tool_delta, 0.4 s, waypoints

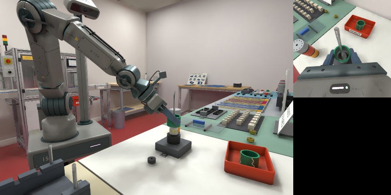R 100 168 555, 72 69 5, 7 -1 -100, 48. Camera 286, 0 16 99, 100 1 0

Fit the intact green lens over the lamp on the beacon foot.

R494500506500500500494
